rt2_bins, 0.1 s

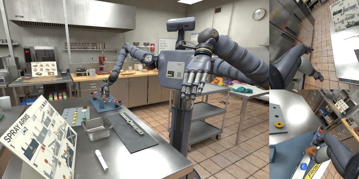R 234 -605 989, 2 -1 -100, 6 -100 1, 21, tips 15 28 124, 23 65 125, 6 63 125, -10 42 56, -22 42 51. L 563 237 1246, 0 0 -100, -100 0 0, 96, tips 15 12 123, 21 -106 124, 4 -106 125, -13 -107 122, -28 -104 102. Base. Camera 1100 383 1392, -77 -58 -26, -60 80 1

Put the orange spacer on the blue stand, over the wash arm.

0 128 128 128 128 128 126 203 128 125 129 128 130 129 128 130 129 128 128 128 128 128 128 128 128 128 128 128 128 0 128 128 128 128 128 128 128 128 128 128 128 128 128 128 128 128 128 128
